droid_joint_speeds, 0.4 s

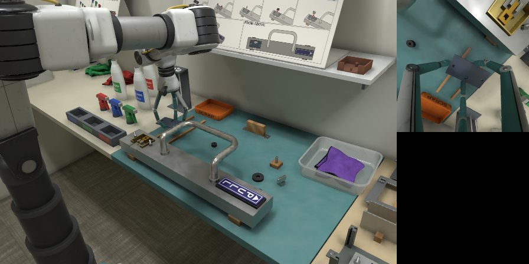R joints 82 12 -110 89 81 -68 -15, 562 51 69, 1 0 -100, -8 100 0, 67, tips 0 -43 199, 33 20 201, -33 20 201. Torso joints 452. Base. Camera -146 -763 672, 61 59 -52, 66 -75 -8

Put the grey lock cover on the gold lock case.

[0.12, 0.24, -0.03, 0.88, -0.18, -0.13, 0.82, 0.70, 0.000, 0.000, 0.000, 0.000, 0.000, 0.000, 0.000, 0.000, 0.000, 0.001, 0.000, 0.000, 0.000]
